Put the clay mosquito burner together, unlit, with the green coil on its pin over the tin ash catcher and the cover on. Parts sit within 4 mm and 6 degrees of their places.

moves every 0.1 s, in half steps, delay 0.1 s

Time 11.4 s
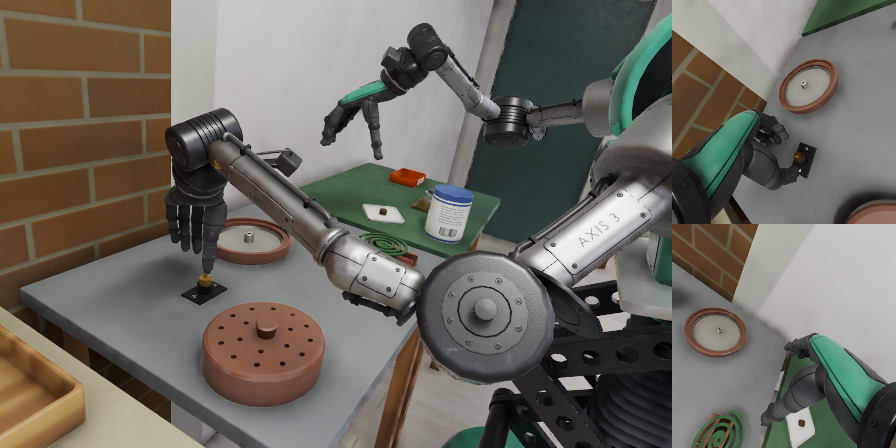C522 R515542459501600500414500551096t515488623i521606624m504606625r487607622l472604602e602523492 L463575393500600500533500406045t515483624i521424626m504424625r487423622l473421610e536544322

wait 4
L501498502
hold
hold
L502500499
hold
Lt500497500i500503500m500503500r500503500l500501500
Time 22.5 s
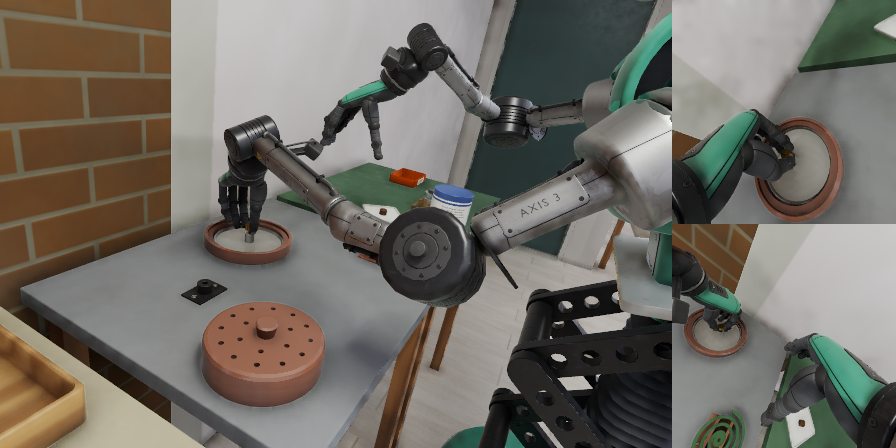C522 R515542459501600500414500551096t515488623i521606624m504606625r487607622l472604602e602523492 L472580438506599508533506406008t515468624i522447626m504443626r487451622l472449610e534546352

L502508499
L500504500
hold
Lt501487496
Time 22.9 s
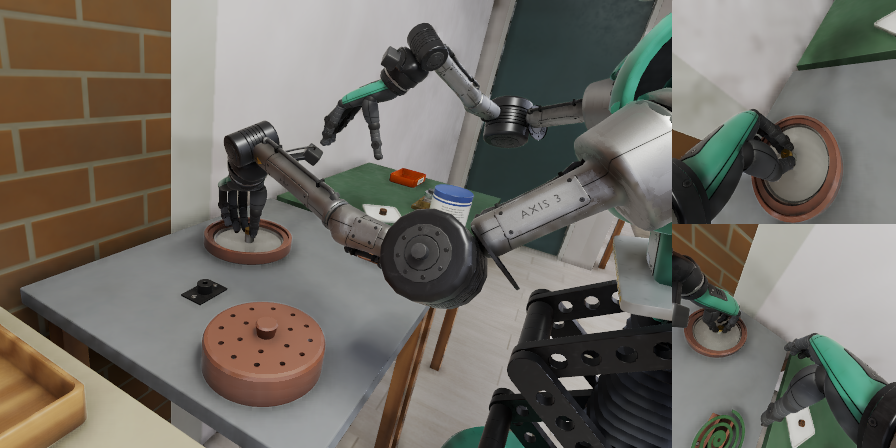C522 R515542458501600501414500551096t515488623i521606624m504606625r487607622l472604602e602523492 L473582438506599508533506406008t515468624i522447626m504443625r487451622l472449610e534546352

Lt502486495i499507497
R501498502 Lt501488497i499506498m500505498
R504492518 Lt500496499i500502499m500502499
R511484537 L500500500t499501500i500499500m500499500r500499500l500499500
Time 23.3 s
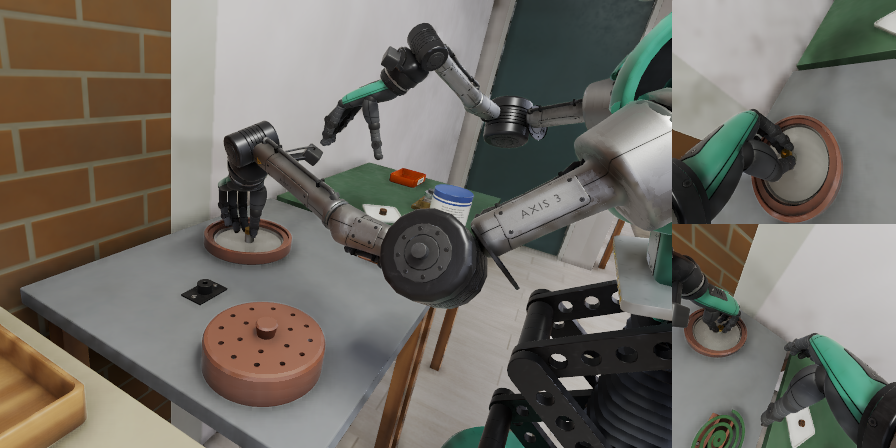C522 R516542459501600500414500551096t515488623i521606624m504606625r487607622l472604602e603522493 L472582438506599508533506406008t516468624i522446626m504443626r487451622l472449610e534546352

R517476556 L500498500t500502500i500499500r500498500l500498500
R519470570 L500494500t500502500i500498500m500498500r500497500l500497500
R520472572 L500484500t500503500i500498500m500498500r500497500l500497500
R519478564 L500476500t500505500i500493500m500494500r500493500l499493500
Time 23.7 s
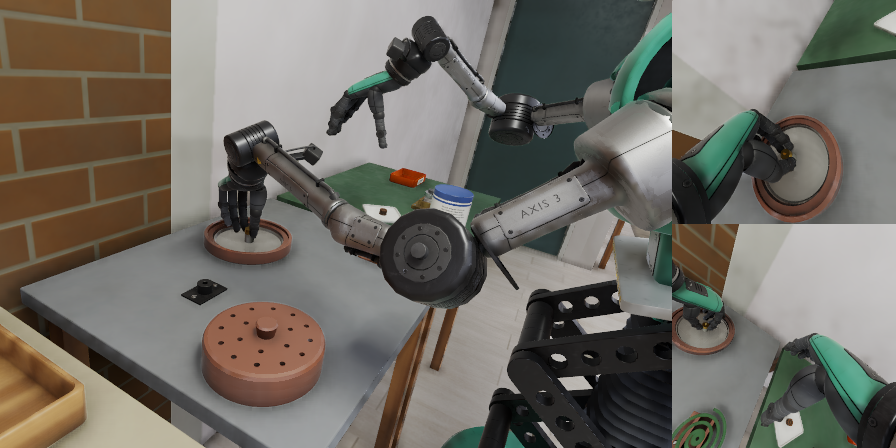C522 R519536472501600500414500551096t515488623i521606624m504606625r487607622l472604602e610520499 L472581438506599508533506406013t515470624i522445626m504441626r487449622l472447610e534546352

R516486548 L500466500t500509500i500484500m500489500r500483500l500487500
R510494531 L504460498500502500500t500513500i499486500m500485500r500478500l500479500
R505498520 L522456501499510503500t500516500i499483500m500484500r500478500l500480501
R502498510498500501500 L543458502499518503500t500518500i499481500m500483500r500479500l499477500
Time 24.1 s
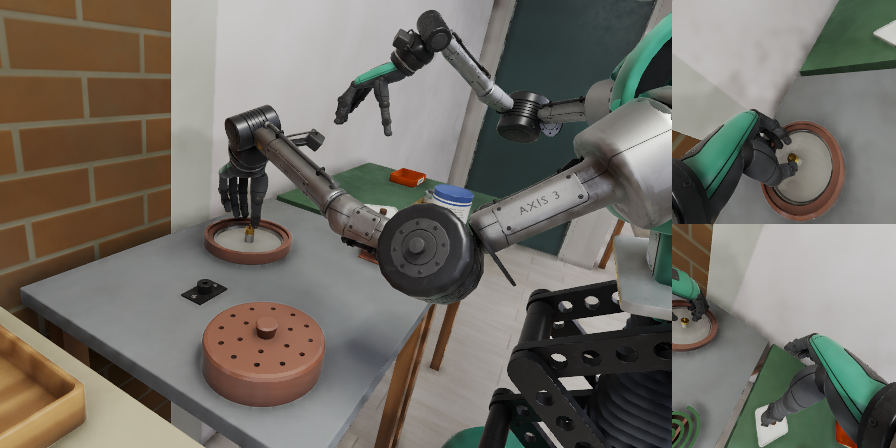C522 R521534481501600500414500551096t515488623i521606624m504606625r487607622l472604602e614519501 L473573438506599508532506405037t515481624i522430626m504428626r487430622l472430610e533545351

R502498504 L569464506498524501500t500518500i500479500m500484500r500485500l500482498
R503500501 L587474506496528502500t500518499i500480499m500482499r500483500l501484496
L597484505497530504500t500515499i500483499m500482499r500481499l501485493
L600490506497530504500t500512499i500489499m500484500r500486499l500487494
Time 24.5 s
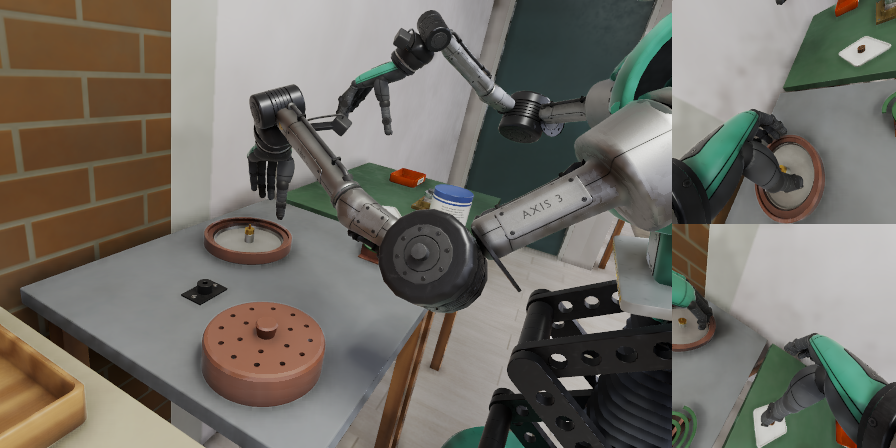C522 R522534482500600499414500551096t515488623i521606624m504606625r487607622l472604602e615519501 L489566440504600506514505401082t515503624i521406626m504407626r487408622l472408608e535547348

L600496506496530502500t500507499m500490500r500491499l500491495
L600500506496530502500i500496499r500494500l499494497
L598504507499530503500
L598508507499530503500l499496498
